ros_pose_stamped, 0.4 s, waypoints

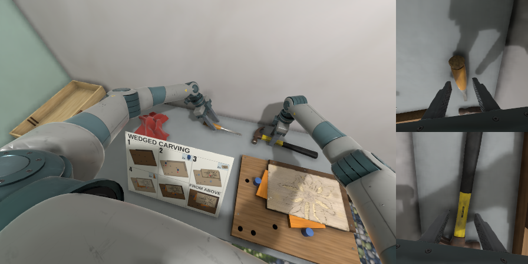R 740 -141 26, 0 0 -100, -100 2 0, 63. L 707 179 30, 4 -57 -82, 100 7 0, 53. Base. Camera 125 31 765, 54 24 -81, 41 -91 0
right_pose: {position: {x: 0.7397, y: -0.1406, z: 0.0262}, orientation: {x: 0.701, y: -0.713, z: -0.001, w: 0.001}}
right_gripper: {position: 0.0630}
left_pose: {position: {x: 0.7068, y: 0.1785, z: 0.0301}, orientation: {x: 0.651, y: 0.698, z: -0.205, w: 0.220}}
left_gripper: {position: 0.0530}
base: {forward: 0.0000, left: 0.0000, turn_left: 0.000}

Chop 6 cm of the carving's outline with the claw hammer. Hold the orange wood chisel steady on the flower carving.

right_pose: {position: {x: 0.7399, y: -0.1405, z: 0.0123}, orientation: {x: 0.701, y: -0.713, z: 0.000, w: 0.000}}
left_pose: {position: {x: 0.7068, y: 0.1786, z: 0.0191}, orientation: {x: 0.650, y: 0.698, z: -0.203, w: 0.220}}
base: {forward: -0.0001, left: -0.0001, turn_left: 0.000}
